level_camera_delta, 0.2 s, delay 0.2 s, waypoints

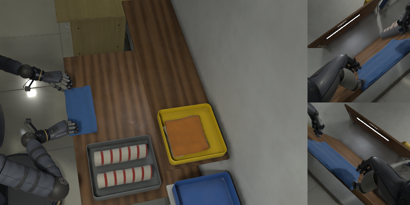R -235 1522 782, 49 81 31, 70 -58 42, 33, tips 15 23 124, 21 71 125, 4 71 125, -12 71 122, -27 73 109. L -291 1522 1026, 57 82 -4, -82 57 1, 33, tips 15 -23 125, 21 -70 126, 4 -71 125, -13 -71 121, -28 -73 109. Base. Camera 2424, 10 84 54, 99 -12 0

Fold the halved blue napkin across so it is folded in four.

R522486509477496519497t500501500i500498501m500500500r500499500l500500500 L522486507506493529498t500499500i500501500m500501500r500501500l500501500 B500500500
